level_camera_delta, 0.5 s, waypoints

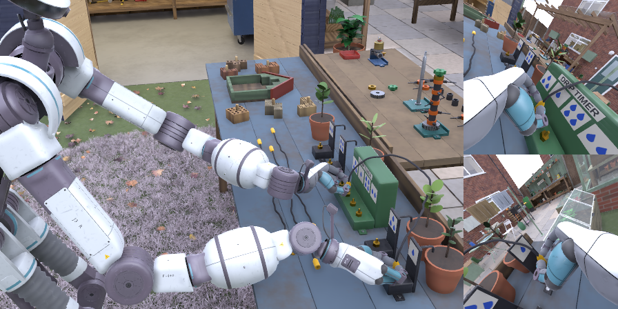R 389 888 988, 84 44 33, 36 0 -93, 2, tips 26 41 133, 28 71 135, 9 56 78. L 345 887 1377, 89 44 -12, -14 2 -99, 2, tips 26 -41 134, 27 -71 136, 8 -55 79. Base. Camera 954, -2 48 88, 100 4 0

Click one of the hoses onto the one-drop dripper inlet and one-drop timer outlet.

R501521500500500500498t502519490i504482489m500500500 L501521500501500500498t502478489i504520488m500501501 B500500500
